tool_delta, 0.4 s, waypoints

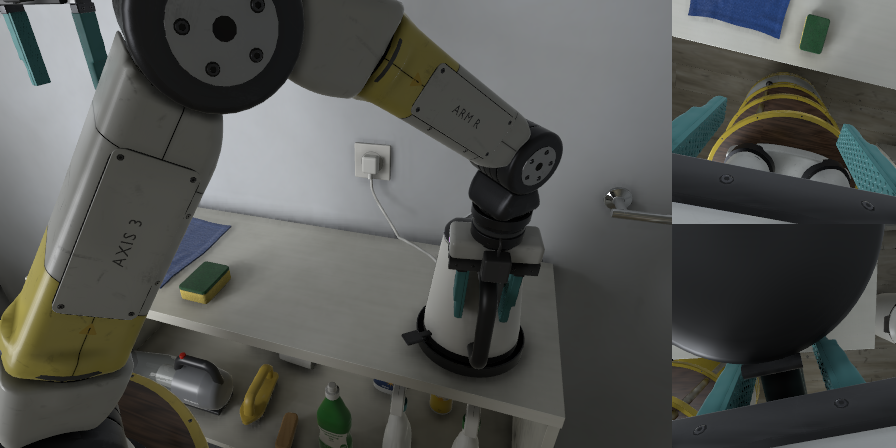R 196 444 495, 3 99 14, 98 0 -19, 52. L -389 125 654, 0 100 0, 94 0 -35, 110. Camera 577, -2 51 86, 100 4 0

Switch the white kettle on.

R405501473 L500500500500500500500
